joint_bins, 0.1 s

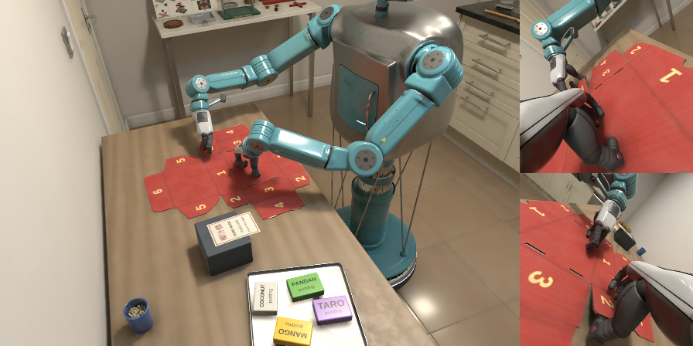R joints 59 23 -32 61 77 -76 -59, 606 -172 8, 4 12 -99, 31 94 12, 28, tips 16 17 107, 16 76 108, 6 44 74. L joints 55 6 -40 74 57 -79 -40, 538 -8 -1, 1 -1 -100, -19 98 -1, 28, tips 16 -17 107, 16 -77 107, 6 -44 75. Torso joints 283. Base. Camera 897 910 769, -31 -72 -62, -90 44 -6

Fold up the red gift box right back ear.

131 126 127 130 126 127 133 75 128 128 128 128 128 128 128 128 128 128 128 128 128 128 128 128 86 128 128 128 128 128 128 128 128 128 128 128 128 128
